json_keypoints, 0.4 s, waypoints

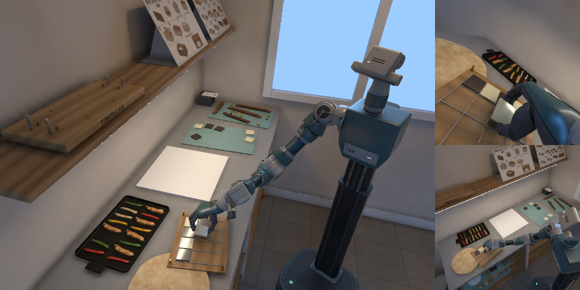R 644 -337 62, 18 -8 -98, 58 -79 17, 47, tips 15 16 125, 24 78 126, 6 78 125, -10 42 56, -22 42 51. Base. Camera 1265 270 1009, -64 -56 -53, -67 74 3
{"arm": {"points": [621.8, -327.6, 179.8, 624.2, -310.3, 56.5, 663.3, -363.6, 68.0], "thumb": [15.3, 15.8, 124.6], "index": [24.0, 77.9, 125.6], "middle": [6.2, 78.1, 125.2], "ring": [-9.8, 41.9, 55.8], "little": [-22.1, 42.2, 50.6]}, "base": [0.0, 0.0, 0.000]}

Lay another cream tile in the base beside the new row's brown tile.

{"arm": {"points": [622.1, -327.0, 175.0, 629.0, -315.6, 52.9, 659.4, -357.2, 62.0], "thumb": [16.2, 28.8, 123.0], "index": [23.5, 71.6, 125.0], "middle": [6.0, 71.8, 124.0], "ring": [-9.9, 42.1, 55.7], "little": [-21.8, 42.2, 50.5]}}
